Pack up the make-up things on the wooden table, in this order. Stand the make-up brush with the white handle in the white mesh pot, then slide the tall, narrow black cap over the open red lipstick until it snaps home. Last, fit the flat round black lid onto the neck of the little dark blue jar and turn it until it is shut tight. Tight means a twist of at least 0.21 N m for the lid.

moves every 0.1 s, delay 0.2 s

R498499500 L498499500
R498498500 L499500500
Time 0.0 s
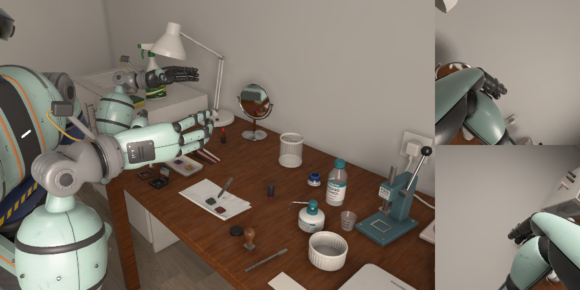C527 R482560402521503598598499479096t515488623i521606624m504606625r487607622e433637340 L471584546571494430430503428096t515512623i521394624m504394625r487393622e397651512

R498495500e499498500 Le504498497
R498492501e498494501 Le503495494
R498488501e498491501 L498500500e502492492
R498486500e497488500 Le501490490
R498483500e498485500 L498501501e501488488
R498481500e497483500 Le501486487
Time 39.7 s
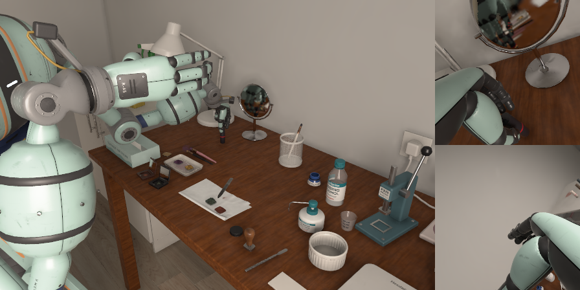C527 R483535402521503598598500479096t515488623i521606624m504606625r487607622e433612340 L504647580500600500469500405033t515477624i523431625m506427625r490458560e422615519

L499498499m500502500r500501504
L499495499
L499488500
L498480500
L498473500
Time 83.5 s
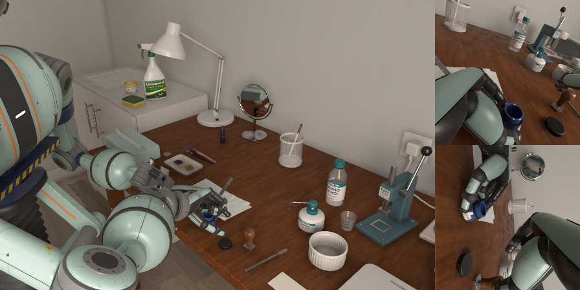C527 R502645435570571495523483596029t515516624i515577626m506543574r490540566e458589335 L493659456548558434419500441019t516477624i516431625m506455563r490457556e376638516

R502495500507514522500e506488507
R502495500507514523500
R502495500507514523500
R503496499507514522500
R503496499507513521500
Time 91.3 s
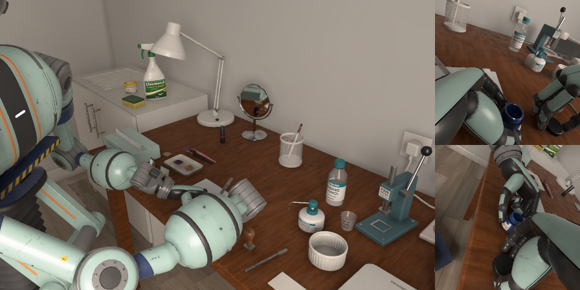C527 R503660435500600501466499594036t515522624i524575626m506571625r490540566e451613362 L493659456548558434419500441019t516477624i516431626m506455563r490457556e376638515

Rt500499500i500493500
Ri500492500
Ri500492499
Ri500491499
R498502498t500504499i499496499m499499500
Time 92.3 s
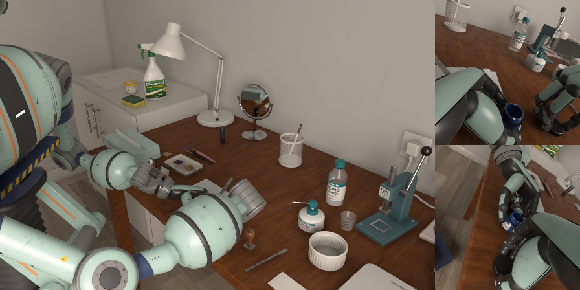C527 R503660435500600501466499594029t515523624i524567626m506569625r490540565e451613362 L493659456548558434419500441019t516477624i516431626m506455563r490457556e376638516

R498488500m500496499
R497481502t502508499i499494499m500498500r500500497
R496476504r500501497
R494474508500498500500
R492476512500495500500t501509498r500501498e511484512
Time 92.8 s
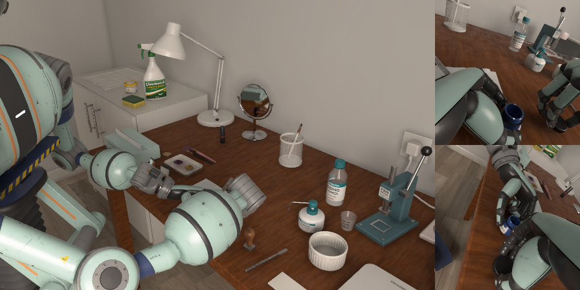C527 R503655435500600500466500594029t515523624i525566626m506568625r490540561e451612362 L493659456548558434419500441019t516477624i516431626m506455563r490457556e376638516

R489481518500491500500e513479515
R486486523499488500500r500501498e514475519
R484490526500486500500e513474523
R484493526500486500500e511474525
R485496523500489500500e508478524
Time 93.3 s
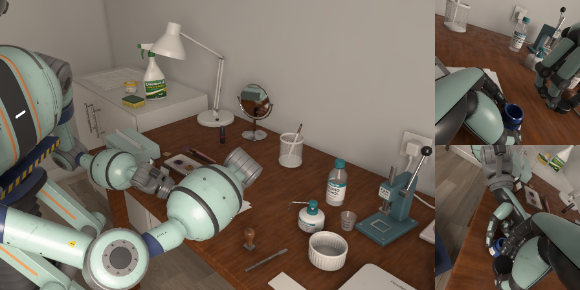C527 R498645443500600500455500589029t515524624i525567626m506569625r490542557e456605365 L493659456548558434419500441019t516477624i516431626m506455563r490457556e376638516

R487501518500493500500e504485521
R491504513500496500500e502488517 Lt500488498
R494504508e501492513
R496503503e500496509
R497501501
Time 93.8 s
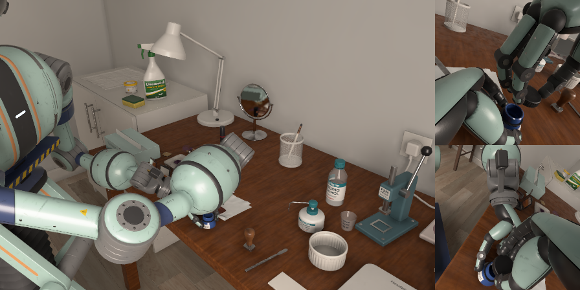C527 R492644455500600500440500580029t515524624i525567626m506569625r490542556e460595373 L493659456548558434419500441019t516477624i516431626m506455563r490457556e376638516

hold
hold
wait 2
R498499499
R497499499
hold
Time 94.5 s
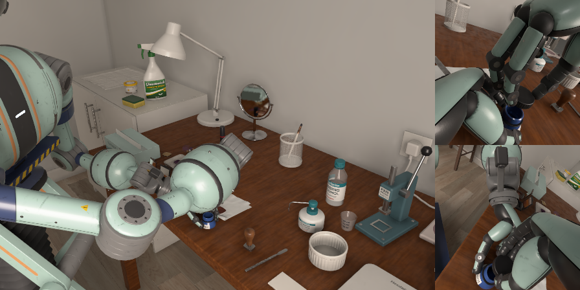C527 R492645456500600500440500580029t515524624i525567626m506569625r490542556e460595374 L493659456548558434419500441019t516478624i516431626m506455563r490457556e376638516

hold
hold
R499502499t502508498m500497499r500501500
R499505499e500497506
R498507498e501496505
R499507497e500497505
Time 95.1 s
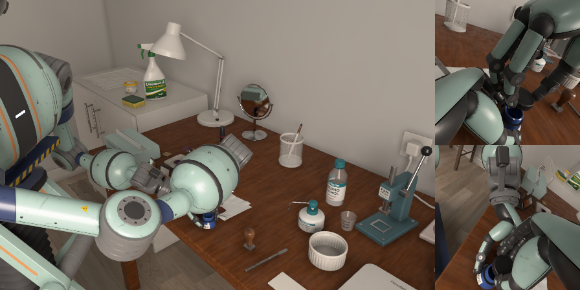C527 R491646456500600500440500580029t515523624i525567626m506568625r490543556e460595373 L493659456548558434419500441019t516477624i516431626m506455563r490457556e376638516

R499507498e499498507
R499507499e499498509
R498506499e500497508
R498506499e500497507
R498505499e500497508
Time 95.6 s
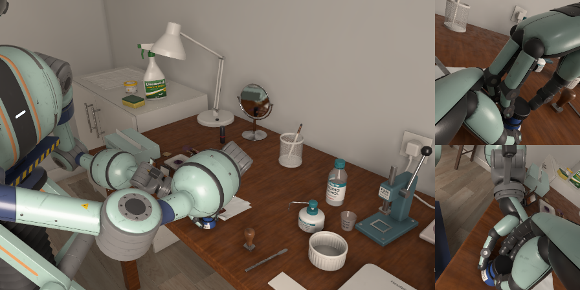C527 R491650455500600500440500580029t516523624i525567626m506568625r490543556e461594373 L493659456548558434419500441019t516477624i516431626m506455563r490457556e376638516

R499503499e499498508
Re498499508
hold
Rt501510499i498493498m500496499
Rt501511498
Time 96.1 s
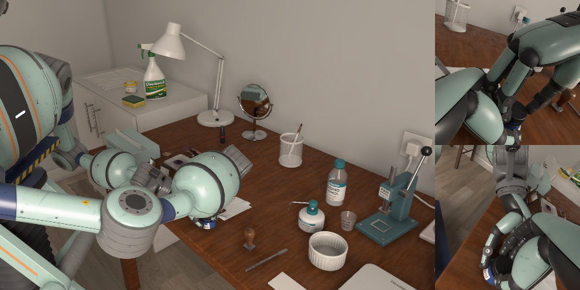C527 R491652455500600500440500580029t516524624i525566626m506568625r490543556e461592373 L493659456548558434419500441019t516477624i516431626m506455563r490457556e376638516

R498501499500503500500i498492498m500495498
R499501500500518499500r500500499
R499501501500534499500
R499500501500539499500e501502471
R500500501501538499500
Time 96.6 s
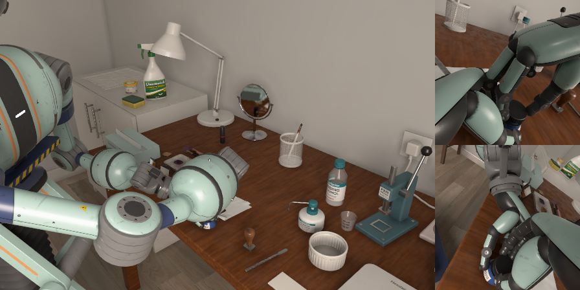C527 R491652455500600500454500589028t516524624i524566626m506568625r490543556e461593369 L493659456548557434419500441019t516477624i516431626m506455563r490457556e376638516

R500500501501536500500e498503483
R500500501500536500500e493514489
R500501500500536499500e491519494
R499501500500537499500
R499501500500537500500
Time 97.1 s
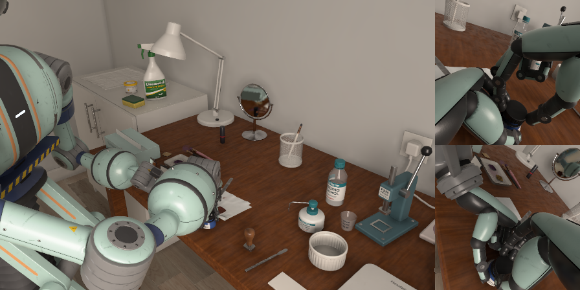C527 R491652456500600500520500598028t515523624i524565626m507567625r490543555e460595356 L493659456547557433419499442019t516478624i516431626m506455563r490457556e377637516

R499501500500539500500
R499500500500542499500
R499501500500544499500
R499501499500544499500e492514529
R499501499499544499500e499501533
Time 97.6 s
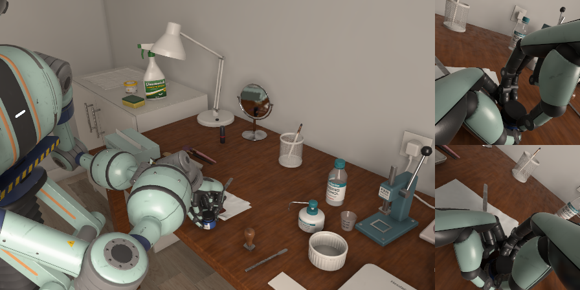C527 R492653455500600500580500561028t515524624i524566626m506568625r490543555e456604358 L493659456548558434419500441019t516477624i516431626m506455563r490457556e376638516

R499501499499544499500e499497536
R499501499500544499500e498495539
R498501499500544499500e497492540
R498500499499535499500
R498500500499517500500
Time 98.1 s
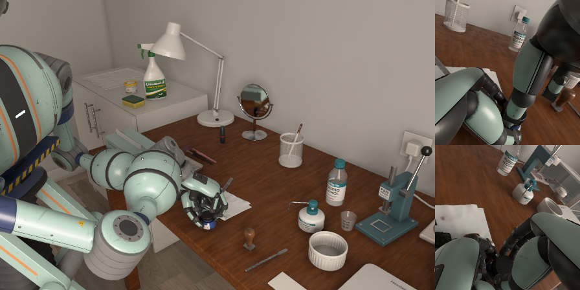C527 R492653455500600501599500483028t515524624i524566626m506568625r490543555e454607375 L493659456548558434419500441019t516477624i516431626m506455563r490457556e376638515

hold
R498500499500500500500
hold
hold
Rt501506499i499496499m500498499
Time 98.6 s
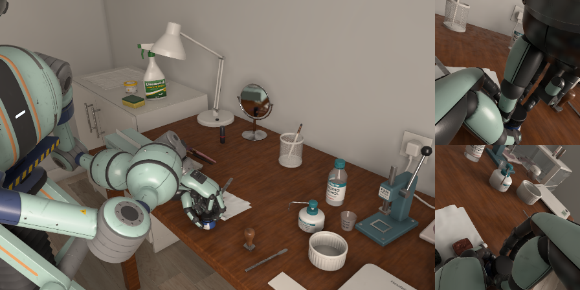C527 R492653455500600500592500460028t516524624i524566626m506568625r490543555e452606384 L493659456548558434419500441019t516478625i516431626m506455563r490457556e376638516

Rt499500500i500499500m500499500
Rt500499500i500501500m500501500 Lt502488497
Rt500499500
Rt500499500i500501500m500501500
Rt500499500i500501500m500501500
Rt500495500i499505500m500505500r500500501
Ri499508499m500505500r500498505
Rt500497500i499508499r500499505
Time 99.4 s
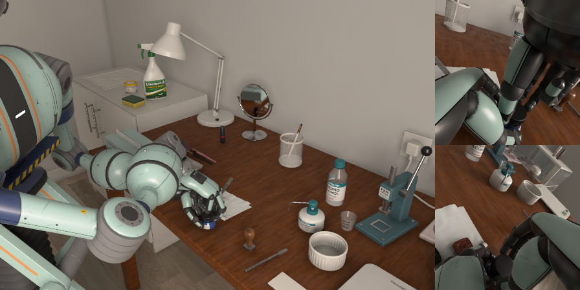C527 R492653455500600500592500461033t515521624i524569626m506570625r490543555e452606384 L493659456548558434419500441019t516478624i516431626m506455563r490457556e376638516

Rt500501500i500503499m500501500r500499505
R499498500500489500500r500499505
R499495500500469500500t500501500i500498500r500499505e513490470
R498494500500455501500r500499504e517486457
R498496499500450501500e514486455
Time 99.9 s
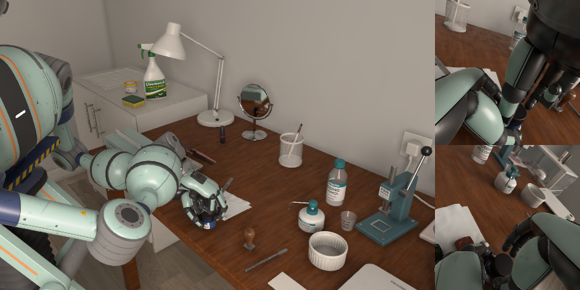C527 R492653455500600500596500472041t515519624i524576625m506575625r490541563e453606382 L493659456548558434419500441019t517478624i516431626m506455563r490457556e376638516

R498499500500449501500e511485457
R499499500500449501500 L499500500
R499499500500452501500t498498500
R499498500500456500500t499499500e508477480
R499499500500460500500e509474490
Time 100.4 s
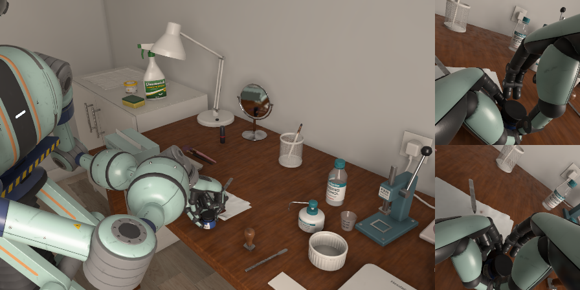C527 R491652455500600499580501559040t516520624i523574625m506575625r490540566e460598360 L493659456548558434419500441019t517477624i516431626m506455563r490457556e376638515

R500499499500465501500
R499499500501469501500
R499498500501470501500
R499499500500470501500 Lt499488498
R497500501500469501500
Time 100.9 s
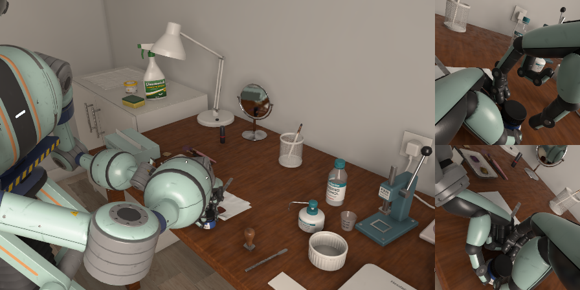C527 R491652455500600500526500597040t515519624i523574625m506574625r490540566e463587354 L493659456548558434419500441019t517477624i516431626m506455563r490457556e376638515

R496501501500469500500m501502501
R495501501499467501500e498508529
R495503501499463501500e497506538
R496504501499460501500m501506501
R496503500500471501500m501504501
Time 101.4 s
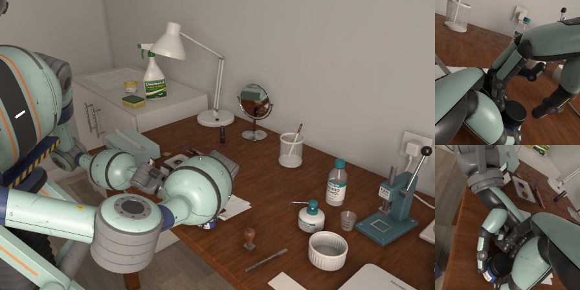C527 R492652455500600500469500595039t515519624i523574625m506572625r490540566e463588361 L493659456548557434419500441019t516478624i516431626m506455563r490457556e376638515

hold
R495499499499497500500
Rm500504501
Rt500501500i500499500m500501500 Lt501487497i500512497
R497500500t500504500i500496500m500495500 Lt502481495i502518495
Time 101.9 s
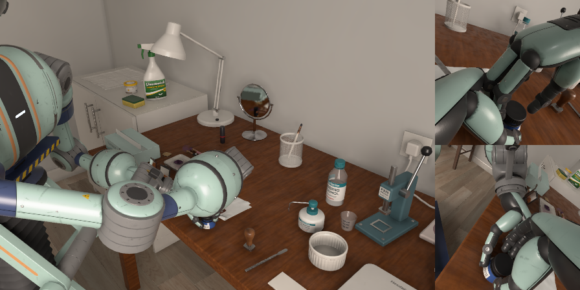C527 R492653455500600501440499580040t515519624i523574625m507574625r490540566e462589372 L493659456548557434419500441019t516477624i516431626m506456563r490457556e376638515

Rt500505500i500495500 Lt502480494i502519494
Ri500495500m500495500 Lt502479494i503520494
Rt500504500i500495500m500494500 Li502520494
Rt500499500i500495500m500499500
Rt501505499i500498500m500497499
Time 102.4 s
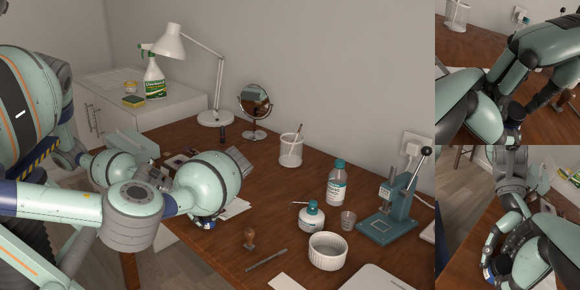C527 R491653455500600501440499580032t515523624i523569625m507569626r490540566e462589373 L493659456548557434419500441018t516477624i516432625m506455563r490457556e376638515

Rt501514497i499496498m499494497r500500497
R498500499499501499500t502521494i499493497m499491496
R498500500499515499500t502520495i499492498r500500497
R499500501500532499500i499491498m500490497r500500497e502501474
R499500501501538499500
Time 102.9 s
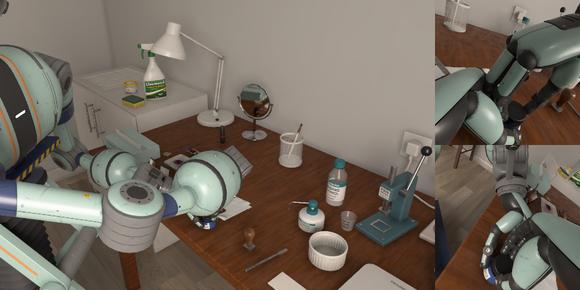C527 R491653455500600500442500581028t514525624i523568625m506568625r490540563e462589373 L493659456548557434419500441018t516477624i516432625m506455563r490457556e376638515

R499499500500536499500t503519495i499491498r500500497
R499500501500534500500r500501497
R499500501500532500500
R499500501500531500500r500501497e498505494
R499501501499531500500e493522497
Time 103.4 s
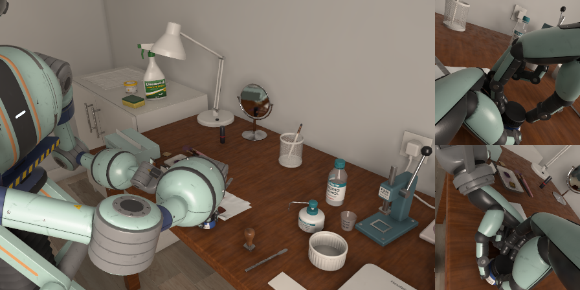C527 R491653456500600500502500600028t513524624i524567625m508567625r490541559e464586358 L493659456547557433419499442019t516478624i516433625m506455563r490457556e377638516

R499501501499534500500e490530499
R498501501500535499500t504520495r500501499
R498501501500538499500
R499500501500542499500
R499500500500544499500
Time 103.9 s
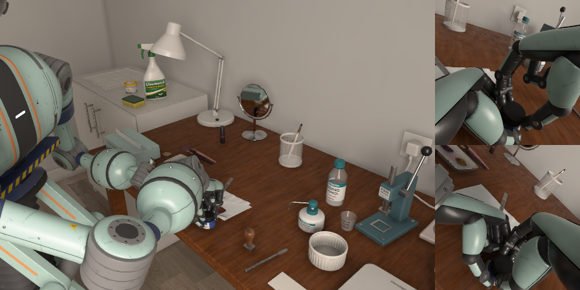C527 R491653455500600500558500581028t514524624i524567625m506567625r490542556e461593355 L493659456548557434419500441018t516477624i516432625m506455563r490457556e377638516

R499500500499545499500e492516531
R499500500499545500500
R499501500500545499500
R499501499500545499500e489510541
R499500499499544499500t508520495m499490496e492500542
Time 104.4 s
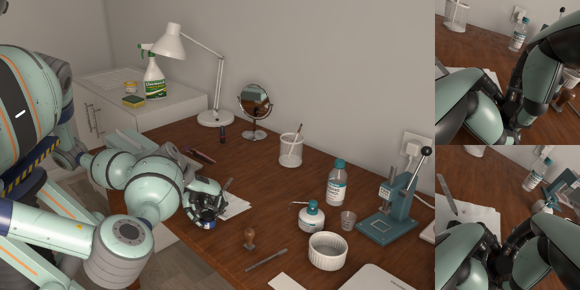C527 R492653455499600500599501515028t512524624i524567625m507568625r490543556e457603367 L493659456548557434419500441018t515477624i516432625m506455563r490457556e376638516

R498500499499533499500e496494532
R499500499499516500500
Rt512519495i498491497
R499500500500501500500
hold
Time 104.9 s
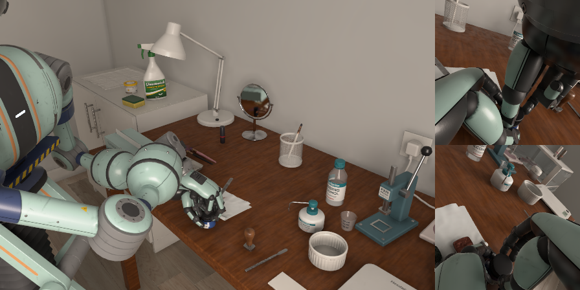C527 R491654455499600500592500461026t510525624i524567625m506566624r490543556e453604383 L493659456548557433419500442017t515475623i516431626m506455563r490457556e377638516

Rm500494498
Rt506509498i499495499m500497499
Rt499500500i500499500m500499500
Rt500499500i500501500m500501500
hold
Rt501499500i500501500m500501500
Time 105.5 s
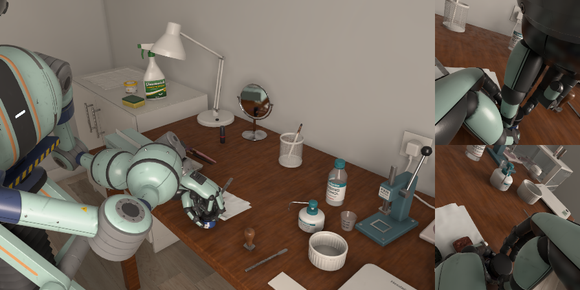C527 R491654455500600500592500461027t510525624i525568625m506566625r490543556e453604383 L493659456548557433419500442017t515475623i516431626m506455563r490457556e377638516

Rt501498500i500502500m500502500
Rt502494500i500506500m500506500r500500501
Rt504492501i499506500m500507500r500499505
Rt506492501i499504500m500506500
Rt506493501r500499505
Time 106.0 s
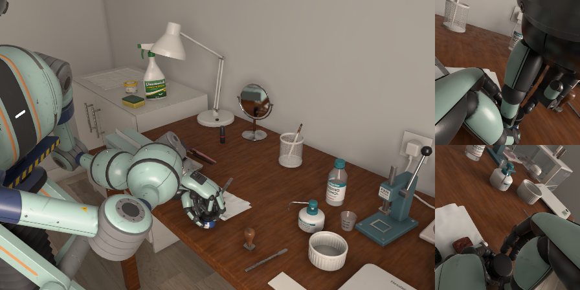C527 R492654455500600500592500461032t510523623i525571625m506569625r490543556e453604384 L493659456548557434419500441017t516475623i516431626m506455563r490457556e376638516

R499499500r500499505
Rt501499500r500499505
R499497500t501500500
R499495500t500501500
R498490500
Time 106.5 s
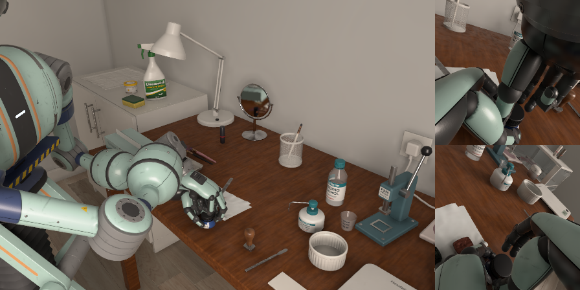C527 R492654455500600500592500461044t516516624i524575625m506575625r490541564e453604384 L493659456548557434419500441017t516476623i516432625m506455563r490457556e376638516

R498483501e507488500
R498474500t499501500e513476498
R497466498500499499500e516468495
R494463491502498498500t499501500e516471485
R489466482503495496500e516474472
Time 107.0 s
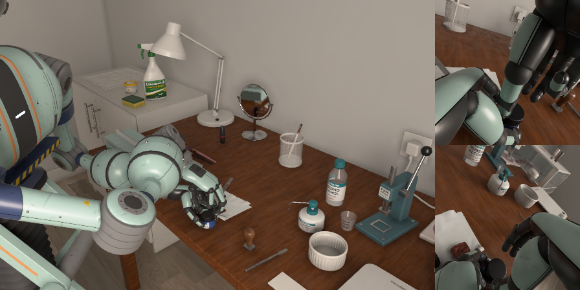C527 R491647455500600500592500461043t516517624i524575625m506575625r490541566e456599383 L493659456548557434419500441017t516476624i516432625m506455563r490457556e376638516

R484470472504492493500e515478459
R480473465505490491500e510486450
R478475460506489491500e505491444
R477475459506489490500e501491442
R478477460505489490500e497491444
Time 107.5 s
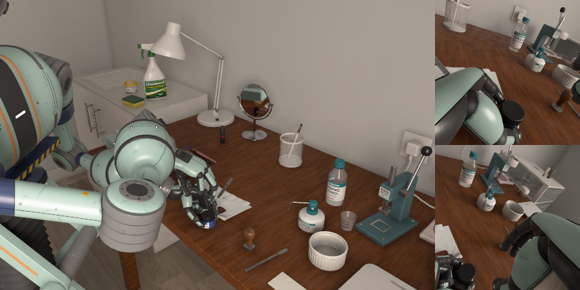C527 R485629444510599507595492471042t515518624i524575625m506575625r490541566e464586367 L493659456548557434419500441017t517476624i516432625m506455563r490457556e376638516

R479478463505490491500e494490446
R483483471504492493500
R489489481502495496500
R493494491501497498500
hold
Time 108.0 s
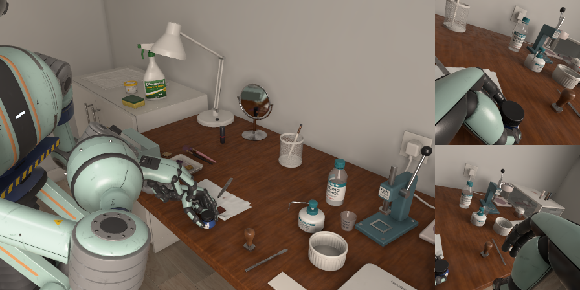C527 R475617425525595520597477487042t515518624i524575625m506575625r490541566e462581341 L493659456548558434419500441017t517476624i516432625m506455563r490457556e376638516

hold
hold
R499500500
L499500500t500482496
L499498500t500484496i502518495
L499495500t500485497i502517496
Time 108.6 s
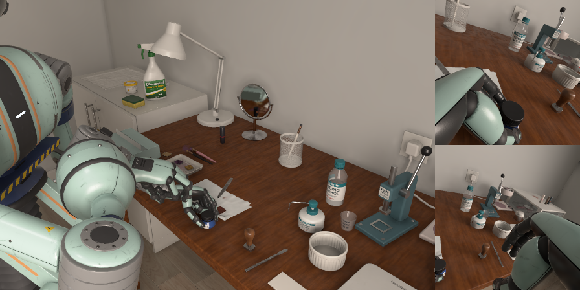C527 R474616422526594522596475490042t515518624i524575625m506575625r490541566e461580337 L493659456548558434419500441017t517476624i516432625m506455563r490457556e376638516

L499487500i502516496
L500479501500499500500t501486497i502514496e517499505
L506475505500497500500i501513496
L515477510500494500500
L527483517500490500500t501486497
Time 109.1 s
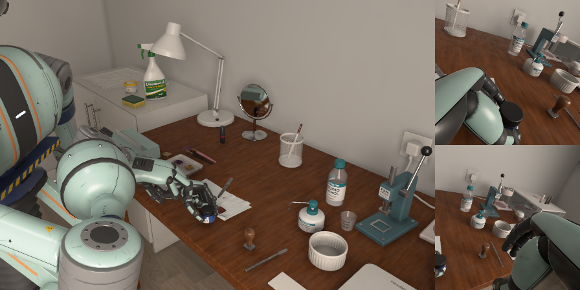C527 R474616422526594522596476490042t515518624i524575625m506575625r490541566e461580337 L493653456549558434420499440017t515476624i515433625m506455563r490457556e378637517

L537488523500487499500t501487497i502512497
L542492527500485499500e541510481
L544494528501484500500e544508480
L544494527501484500500e546507477
L544493527500484500500e547504475
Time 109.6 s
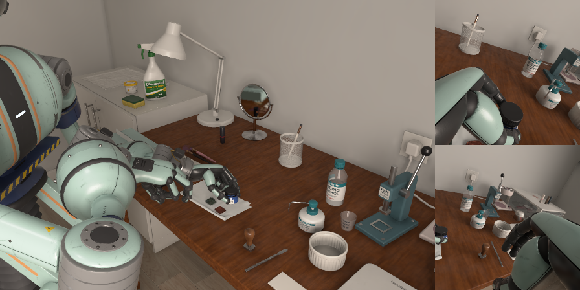C527 R474616422526594522596476490042t515518624i524575625m506575625r490541566e461580337 L512646468562557446435499424017t515476624i515433625m506455563r490457556e390641512

L543495527500484500500e546501475
L542496525501485499500e546498475
L540500524501485499500e545495476
L539502523501486500500
L538503521500486500500
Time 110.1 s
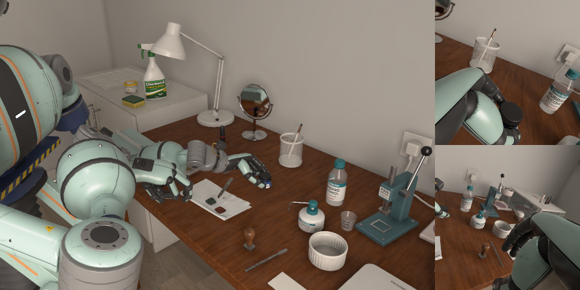C527 R474616422526594522596476490042t515518624i524575625m506575625r490541566e461580337 L537644482575557466459500409017t515476624i515433625m506455563r490457556e411643500

L537504521500486500500
L537505520501487500500e547479489
L537504521501487499500e549473496
L537504524500486499500e551469492
L536505522500487500500e552464491
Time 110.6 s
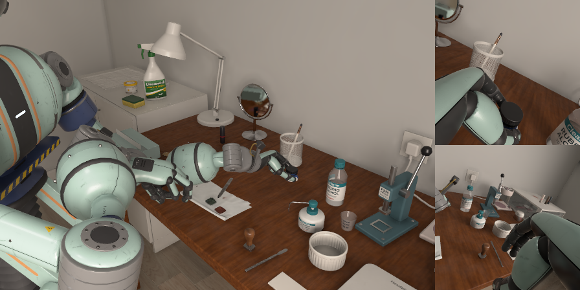C527 R474616422526594522596476490042t515518624i524575625m506575625r490541566e461580337 L558647494580558486483500402017t515476624i515433625m506455563r490457556e431637491

L530507518501489500500e548462489
L521509516501491500500
L510515508500495500500
L502518503
L497516501500499500500
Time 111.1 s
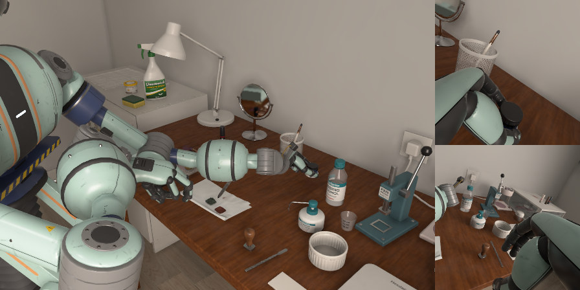C527 R474616422526594522596476490042t515518624i524575625m506575625r490541566e461580337 L575652505582557503503501400017t515476624i515433625m506455563r490457556e451622488

L497511501
L496507500
L496502500
hold
L496500500
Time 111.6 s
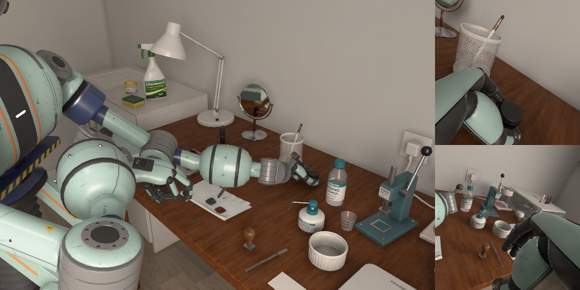C527 R474616422526594522596476490042t515518624i524575625m506575625r490541566e461580337 L576659505582557504504501400017t515476624i515433625m506455563r490457556e455620485

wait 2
Lt500491498i501509498
Lt500497500i500503500
Lt500501500i500499500
hold
Lt500501500i500499500
Li500499500
Lt499503500i500497500
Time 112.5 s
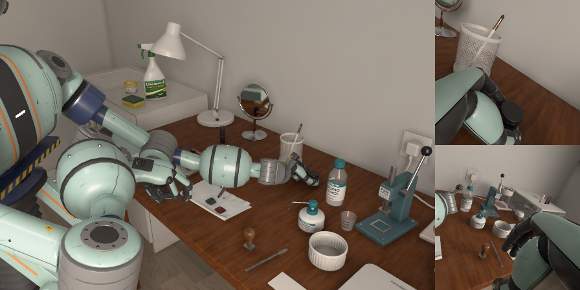C527 R474616422526594522596476490042t515518624i524575625m506575625r490541566e461580337 L576659505582557504504501400020t516478624i515431626m506455563r490457556e455620485

Lt499507500i500491500m500501504r500501503
Lt499511500i500488500m500500506r500501505
Lm500500506r500501505
Lt500504500m500500506r500501505
Lm500500505r500501505
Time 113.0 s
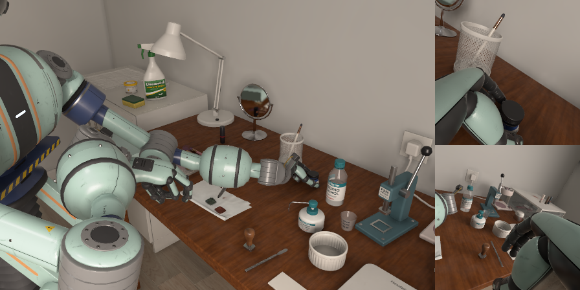C527 R474616422526594522596476490042t515518624i524575625m506575625r490541566e461580337 L576660505582557504504500400033t515487624i515421626m506456567r490458560e455620485

Lm500500504r500501504
L495496500r500501503
L492494499
L489491500m500500501
L487488500
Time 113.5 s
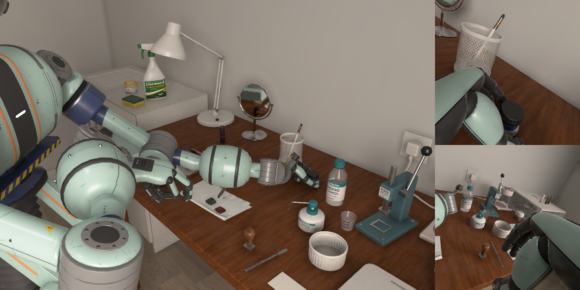C527 R474616422526594522596476490042t515518624i524575625m506575625r490541566e461580337 L576659505582557504504500400037t515489624i515418626m506456573r490460566e454620485

L486484499
L486480499
L486475499
L487470500
L487466499
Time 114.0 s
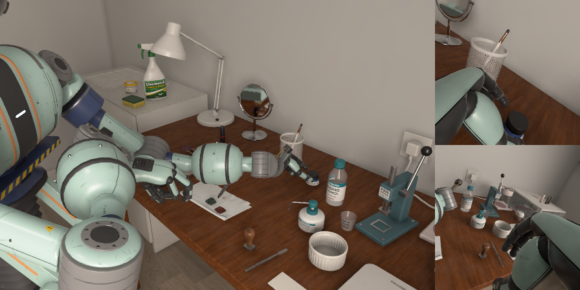C527 R474616422526594522596476490042t515518624i524575625m506575625r490541566e461580337 L570652505582557504504501400037t515489624i515418626m506456574r490460566e448626488

L487465499e503497504
L488466500
L489470501
L492479500
L495487500
